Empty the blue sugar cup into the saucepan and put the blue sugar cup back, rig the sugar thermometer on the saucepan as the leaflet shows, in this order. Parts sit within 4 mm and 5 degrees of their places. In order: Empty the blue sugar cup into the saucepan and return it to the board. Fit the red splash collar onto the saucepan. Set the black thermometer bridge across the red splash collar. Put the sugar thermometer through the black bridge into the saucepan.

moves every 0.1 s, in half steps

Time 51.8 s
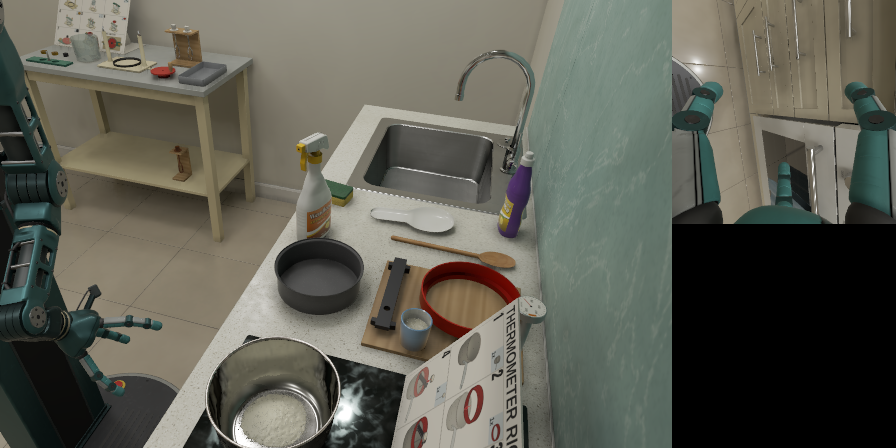C535 R400710422571568518556460428148t500416653i573542653m427542653e360628454

hold
R504490493496498500500
R512476481489494498500
R523458467480490495500
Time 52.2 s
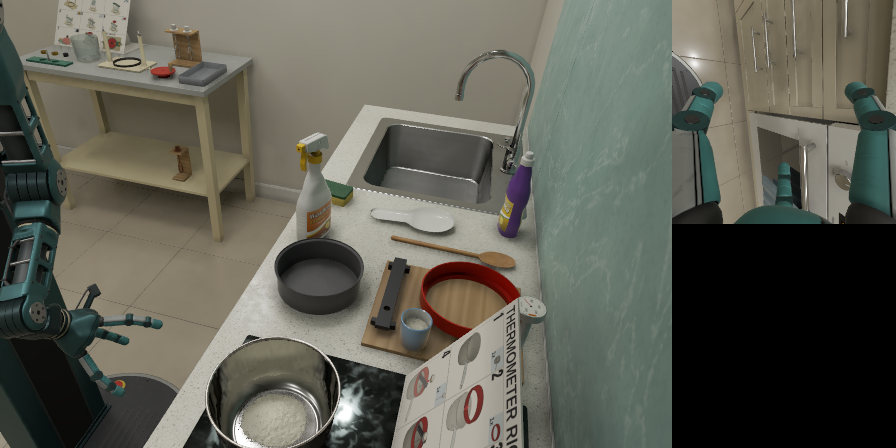C535 R402706419572568516558455432148t500416653i573542653m427542653e359628454

R531440453471486494500
R536426445465484492500
R541418441462484493500
R542416443462484493500
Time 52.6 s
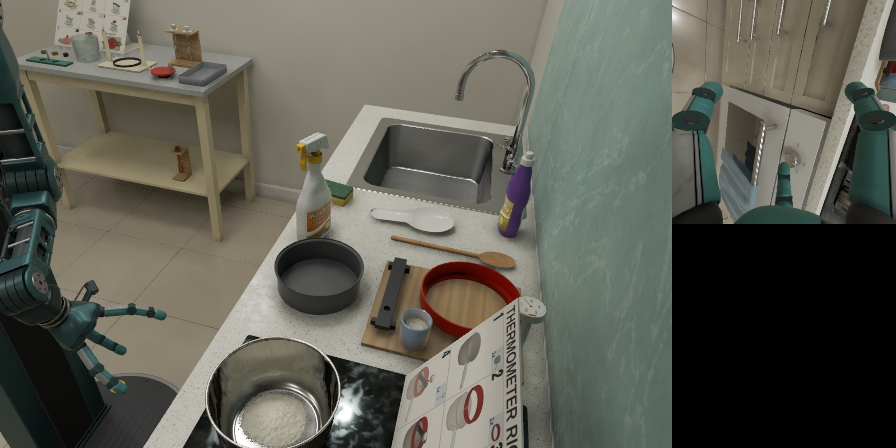C535 R410689407573568506563437454148t500416653i573542653m427542653e357627456

R542414443462484493500
R542414443459484494500
R542414446459486494500
R543412449461488495500
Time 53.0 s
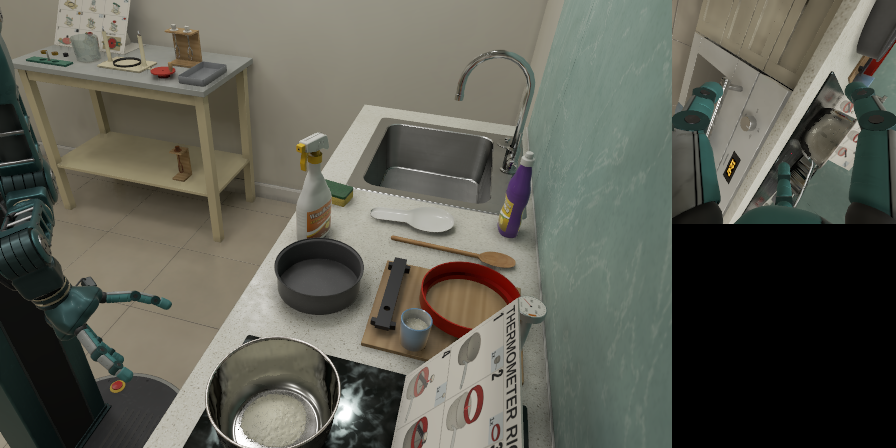C535 R419670394576565495564425483148t500416653i573542653m427542653e356628453

R542412451462488493500
R541412452460488492500
R542410455460488492500
R541410457465490492500
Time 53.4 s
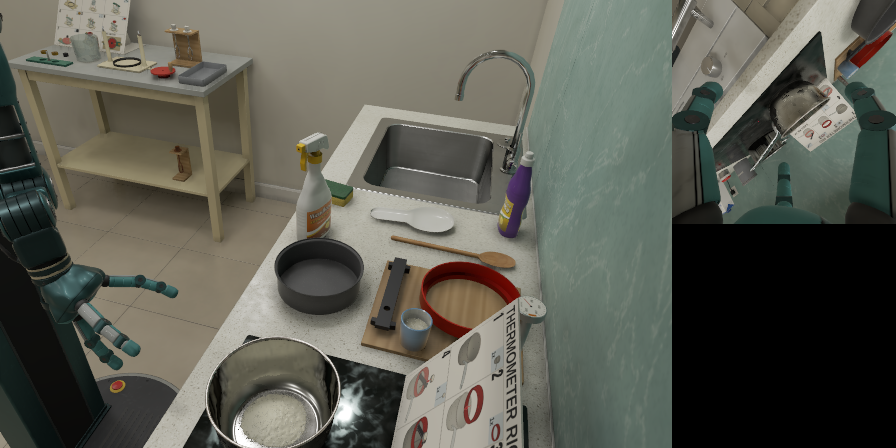C535 R429650383580558483560421512148t500416653i573542653m427542653e358628446

R537414459468492495500
R530430469476494497500
R521450480485496498500
R512472488492496498500
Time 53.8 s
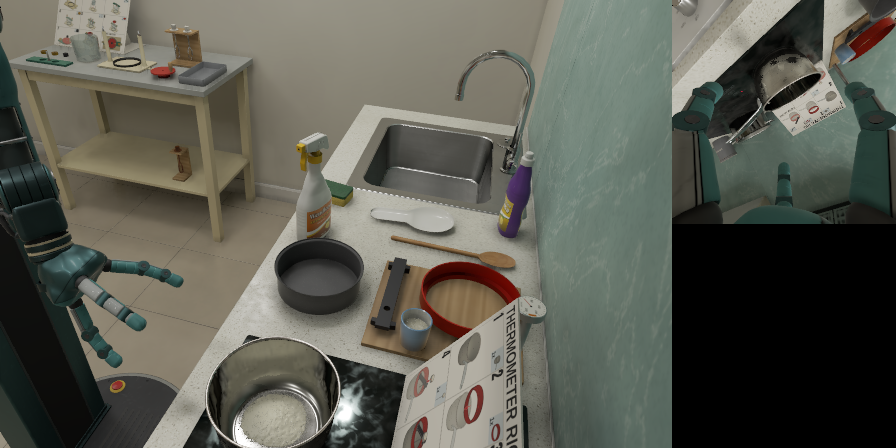C535 R434636377582553478558423527148t500416653i573542653m427542653e364629439

R503490495497498498500
R500498500
hold
hold
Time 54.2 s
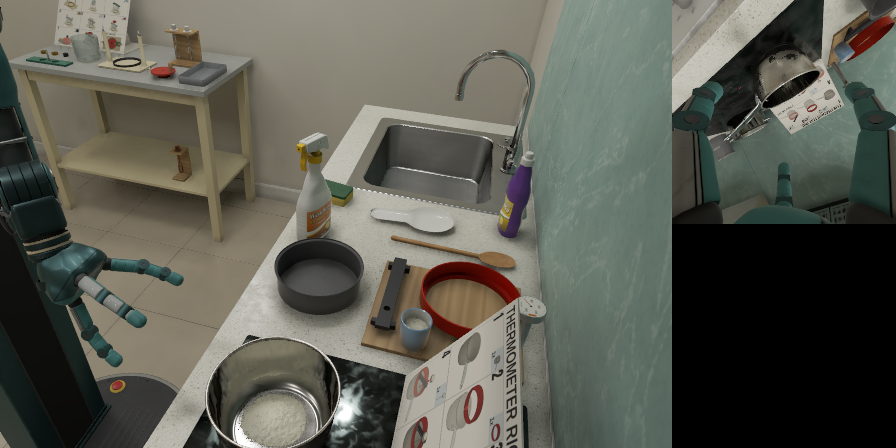C535 R435635377582552478557423528148t500416653i573542653m427542653e364628438

B500500503
B500500510
B500500521
B500500533
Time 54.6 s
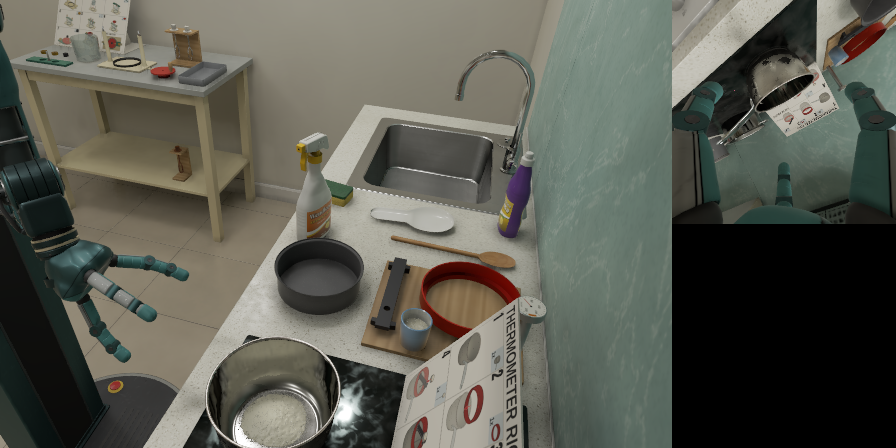C535 R437635381583552481556423530148t500416653i573542653m427542653e364628439

B500500543
B500500551
R501500503 B500500558
B500500564
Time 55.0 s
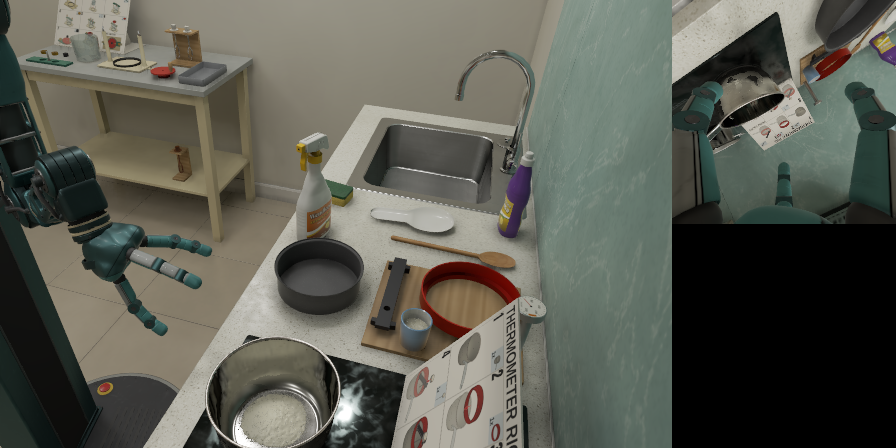C535 R447636398585553495550423539148t500416653i573542653m427542653e365628442

B500500570
B500500575
B500500577
B500500578
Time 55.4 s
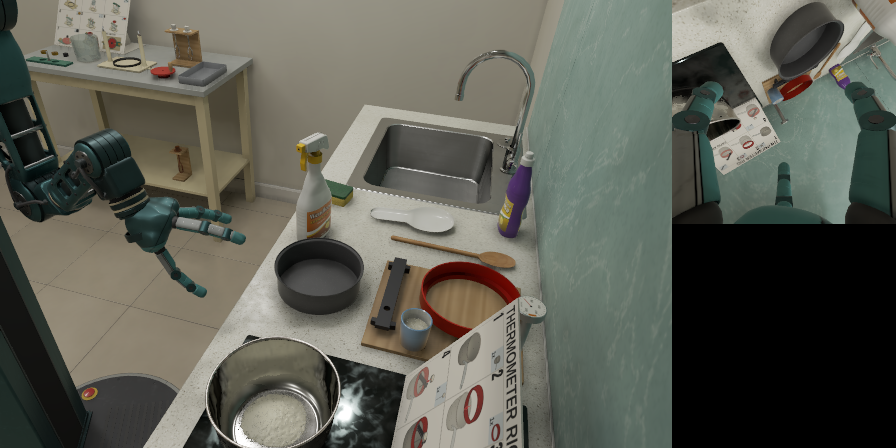C535 R455636423584553515540423549148t500416653i573542653m427542653e365628448

B500500578
B500500577
B500500574
B500500569
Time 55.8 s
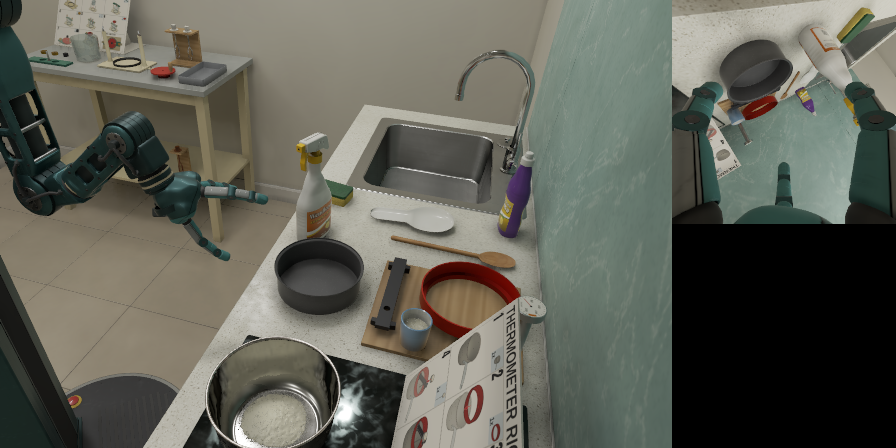C535 R457636450578553534527423557148t500416653i573542653m427542653e364628453

B500500563
B500500556
B500500548
B500500538
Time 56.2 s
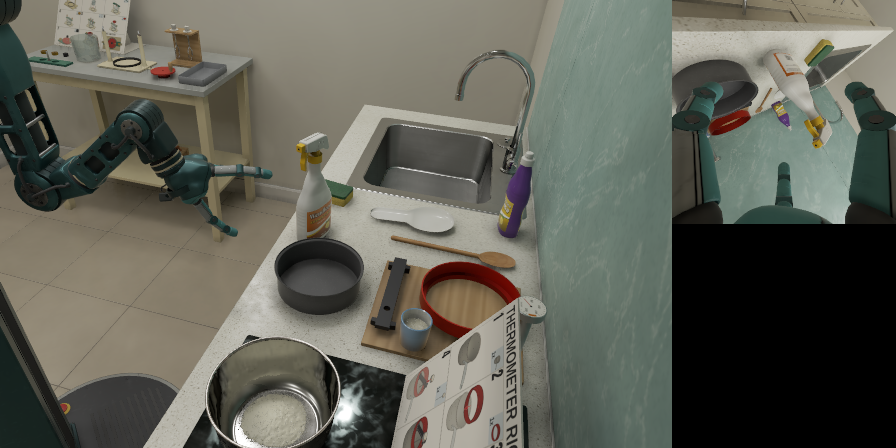C535 R455636468572553546518423561148t500416653i573542653m427542653e363628457

R501500498 B500500529
B500500519
B500500509
R501500498
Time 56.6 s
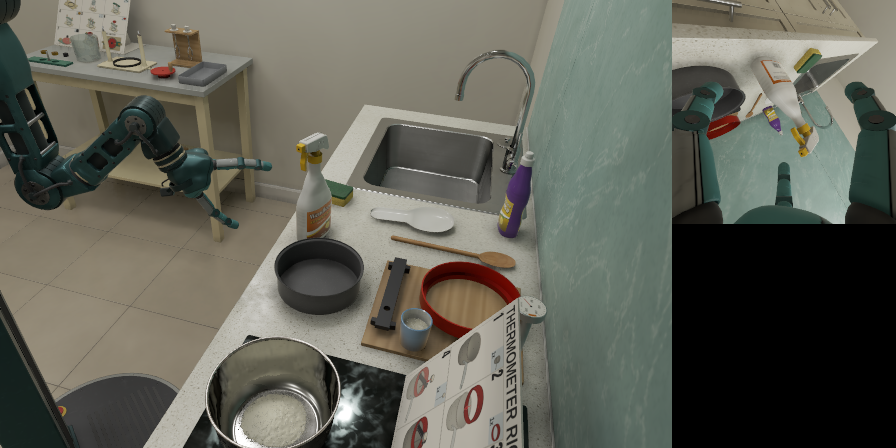C535 R454636474569553549515423562148t500416653i573542653m427542653e362628458

hold
hold
hold
hold
B504500495
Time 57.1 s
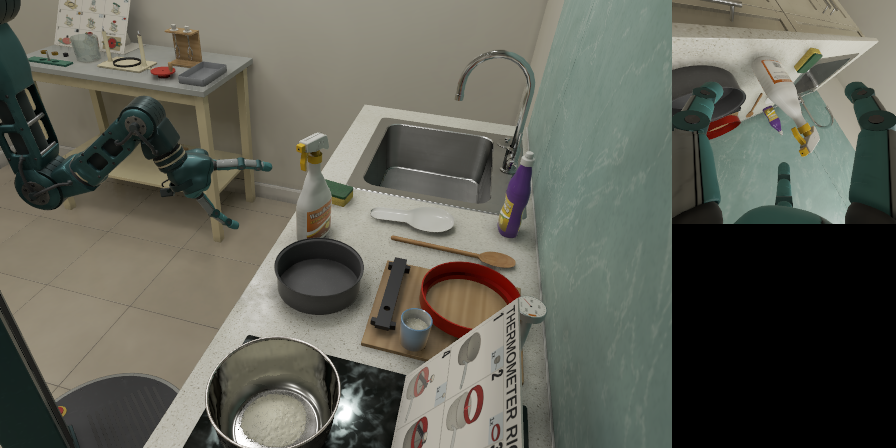C535 R454636473569552549515423562148t500416653i573542653m427542653e362628458

B512500484
B521499470
B530499457
R508504502 B539498447
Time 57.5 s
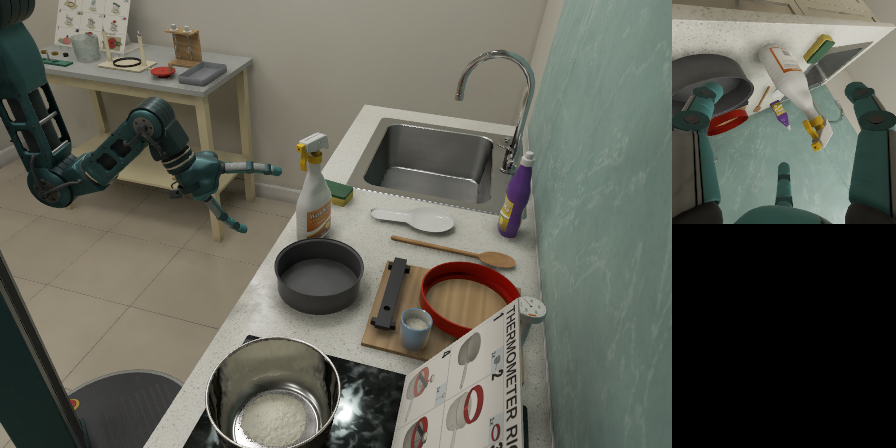C535 R462635469573552544519422560148t500416653i573542653m427542653e370628461

B545498438
R506502499 B549497432
B552497428
B553496427
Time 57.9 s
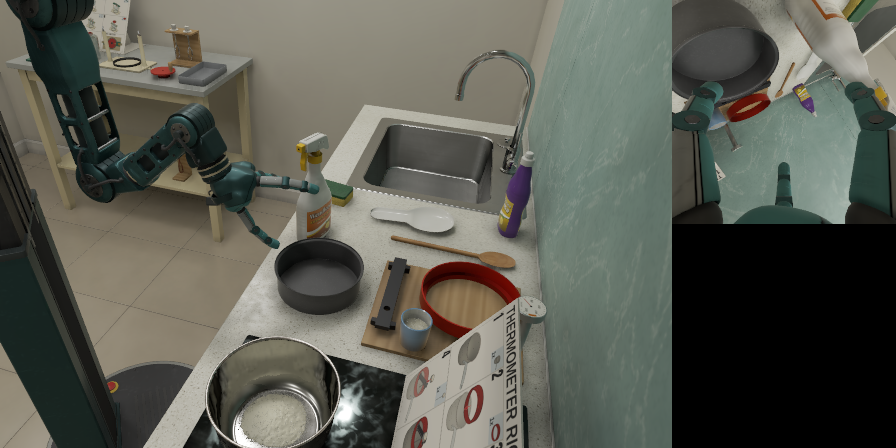C535 R483635455580552528532423555148t500416653i573542653m427542653e391628466

B552496427
B550497431
B546497439
B540498446
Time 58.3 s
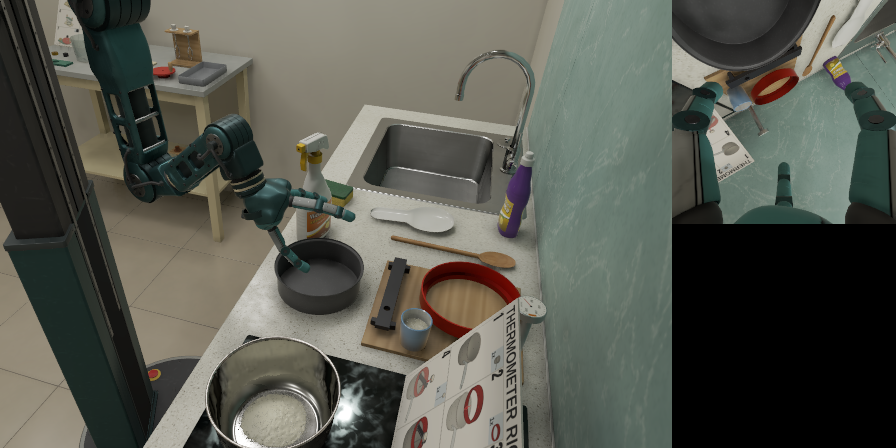C535 R501636436584553510543423547148t500416653i573542653m427542653e413628467

R496498500 B532498455
B524499467
B515499481
R494498501 B505499494
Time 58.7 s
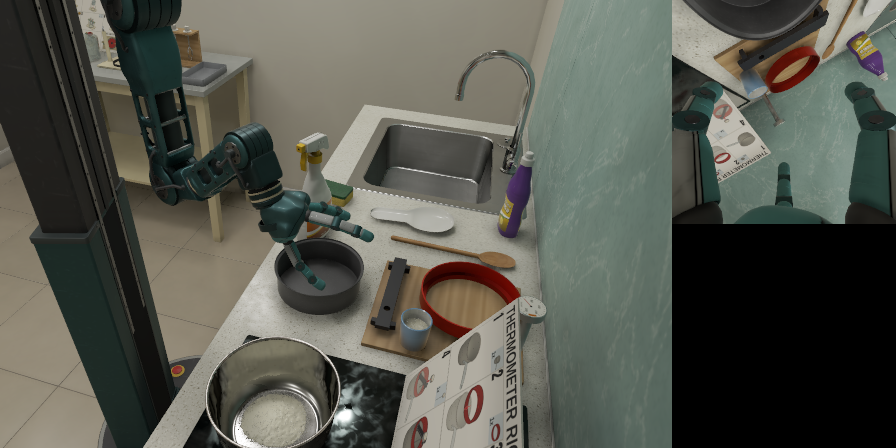C535 R509636426585553501547423542148t500416653i573542653m427542653e424628466

R495498504
hold
R497498501
hold
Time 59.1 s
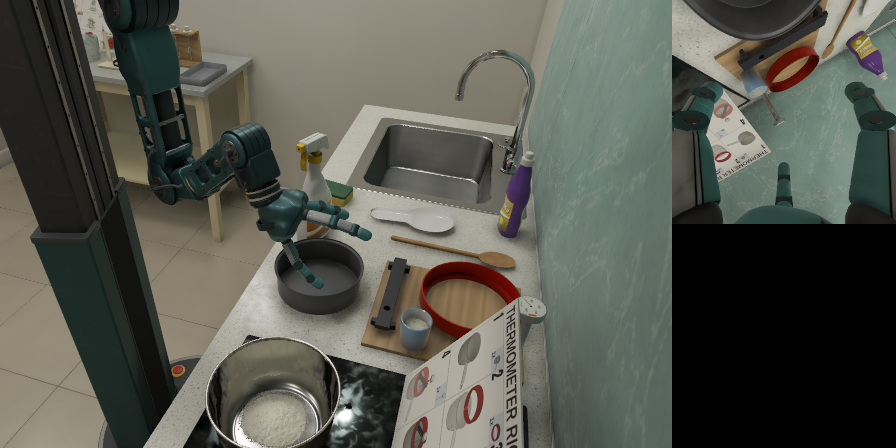C535 R507635426585552501547423542148t500416653i573542653m427542653e424628466

hold
hold
hold
hold
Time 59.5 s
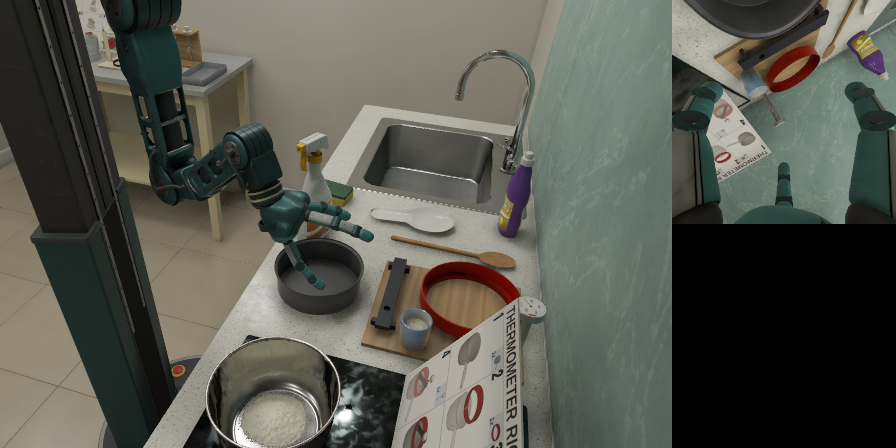C535 R508636426585553501547423542148t500416653i573542653m427542653e424628466

Rt500503499i497498499m503498499 B500500500
Rt500512504i486492504
Rt500531507i479488505m504498500
Rt500531506i479488504m505497500
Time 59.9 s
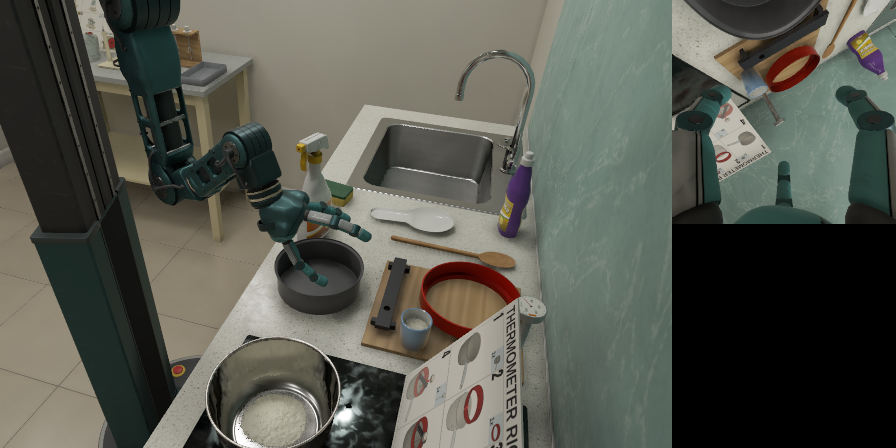C535 R508635426585552501547423542130t500430657i561535656m431540652e424628466

Rt500531503i479488502
Rt500530499i479488500
Rt500524497i479488498
Rt500516496i480488496
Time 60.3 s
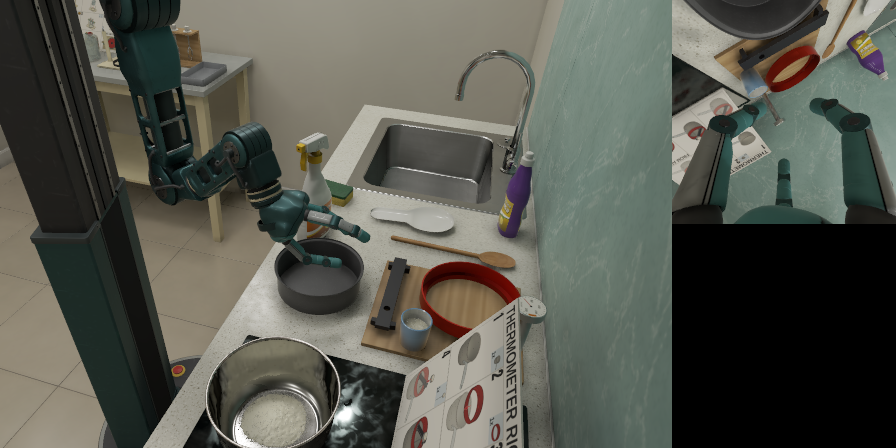C535 R508635426585552501547423542079t500470658i535520657m435537652e424628466

Rt500512494i482489495
Ri487492497
hold
hold
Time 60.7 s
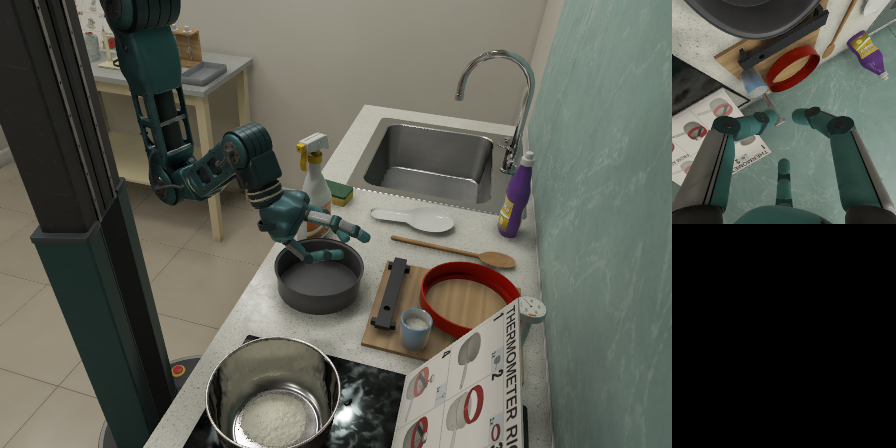C535 R508636426585553501547423542058t500482652i517510653m435537652e424628466

R507508500503506499500
R515516498508514498500
R525524494514522497500
R533530492518528497500
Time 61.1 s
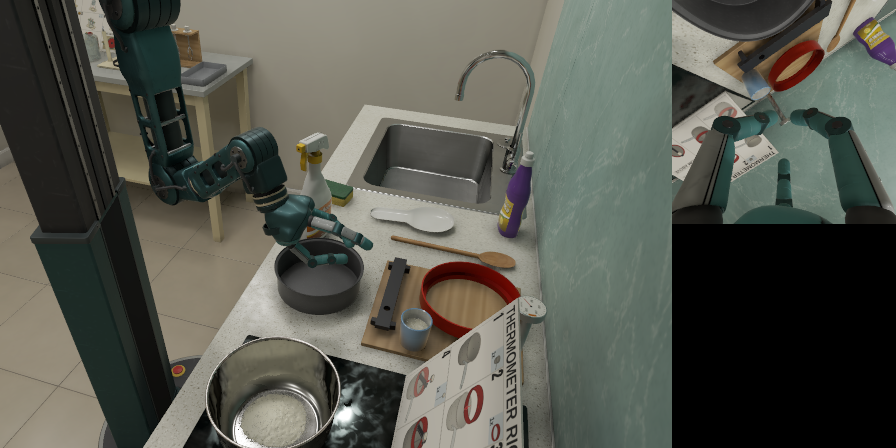C535 R511639425586551496550420533057t500482652i515509653m435537652e424628466

R541534495524536499500
R546534493529542499500
R546530493531544500500
R546524493532546498500
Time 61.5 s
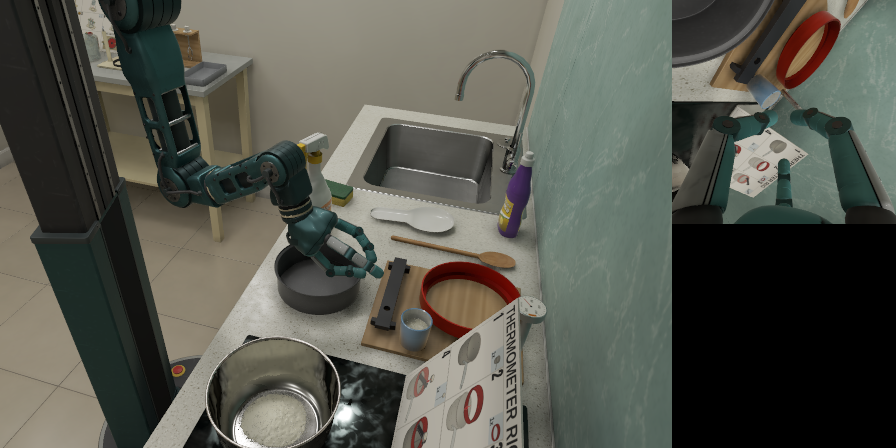C535 R521646423583553481554416500057t500482652i515509653m435537652e430628463

R547520496530546497500
R547516496530546497500
R544510497530546497500
R544506497529546499500
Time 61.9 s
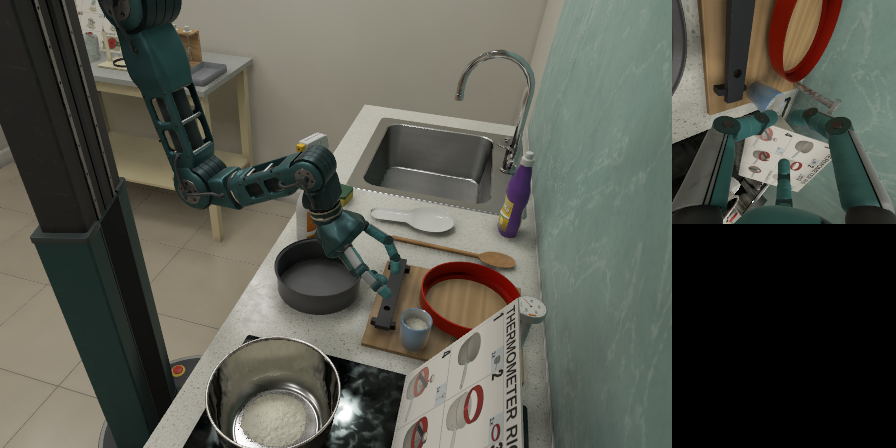C535 R531650422574558465545419463057t500482652i515509653m435537652e440626460

R544502497531546500500
R542498497531546500500
R534496498529544502500
R530496497527540502500
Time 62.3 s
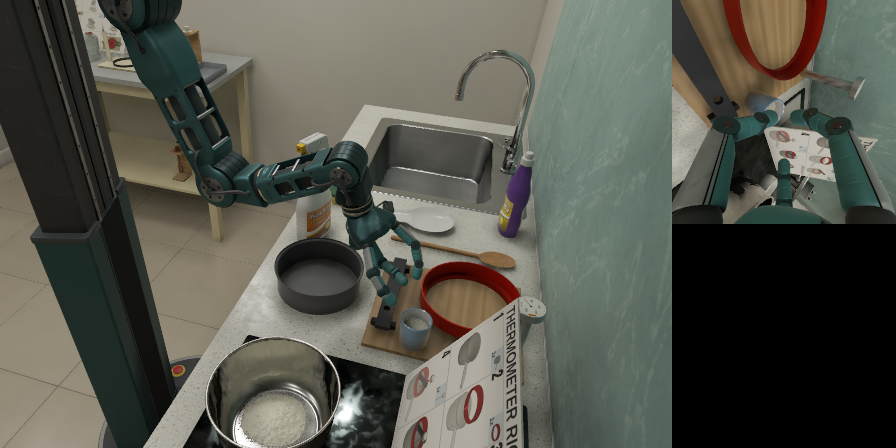C535 R540650421560567456527431433057t500482652i515509653m435537652e452622457

R524500499522532502500
R517506499518524502500
R511512497511514502500
R508518495504506500500
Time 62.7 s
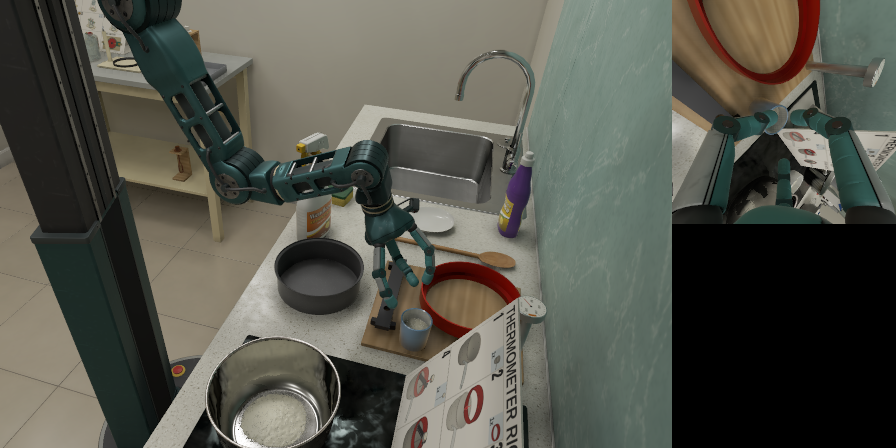C535 R544652421550574455514441420057t500482652i515509653m435537652e458618455

R504514498502502501500
R501504498
hold
hold
hold
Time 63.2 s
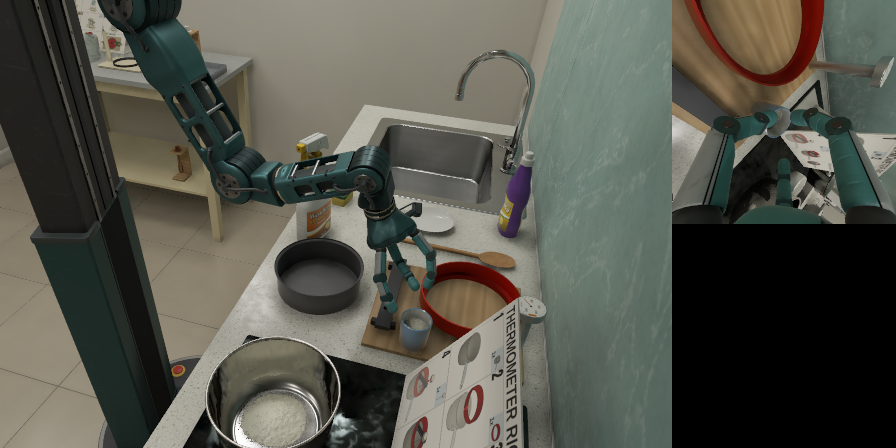C535 R544653420549575455514442420057t500482652i515509653m435537652e459618454

R502516497
R507532493
R509540489
R511542486
